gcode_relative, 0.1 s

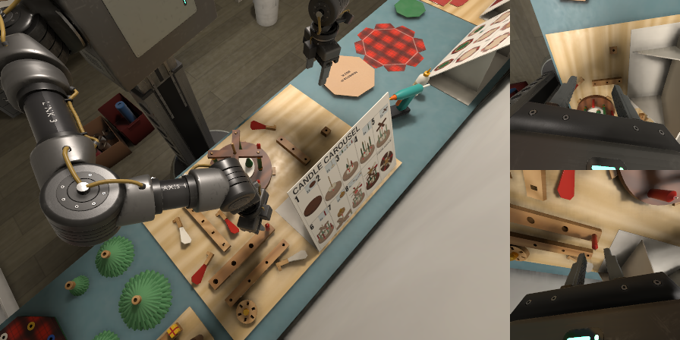R 574 -184 129, 19 8 -98, -39 92 0, 33. L 449 240 280, 0 0 -100, 89 -45 0, 66. Base. Camera 712 -303 877, -31 28 -91, 77 63 -7

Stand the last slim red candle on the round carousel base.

T1 G91 G1 X1.9 Y0.9 Z-11.6
